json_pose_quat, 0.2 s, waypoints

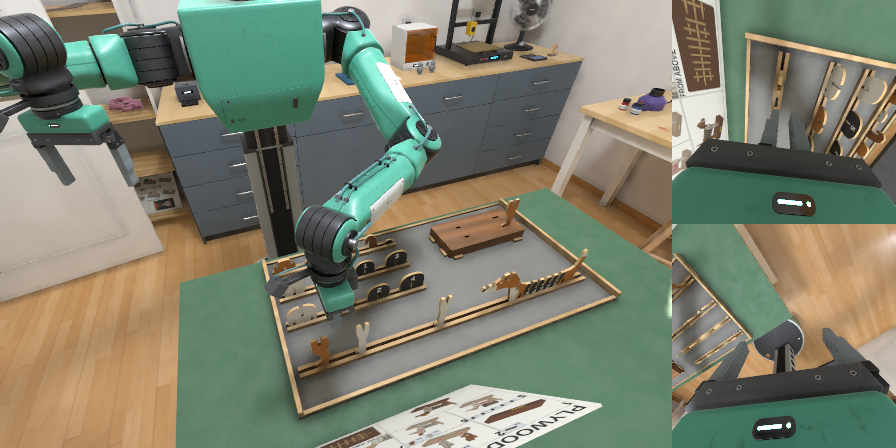R 427 -350 390, -1 0 -100, -39 -92 0, 110. L 683 -10 157, -1 1 -100, -100 0 1, 16. Base. Camera 1040 -106 687, -74 23 -64, 32 95 -3
{"right": {"position": [0.427, -0.350, 0.390], "rotation": [0.000, 0.980, -0.198, -0.003], "gripper": 0.110}, "left": {"position": [0.683, -0.010, 0.157], "rotation": [0.001, 0.708, -0.706, -0.006], "gripper": 0.016}, "base": [0.000, 0.000, 0.000]}

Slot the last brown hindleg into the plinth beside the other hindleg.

{"left": {"position": [0.693, -0.038, 0.147], "rotation": [-0.001, 0.709, -0.706, -0.002]}}
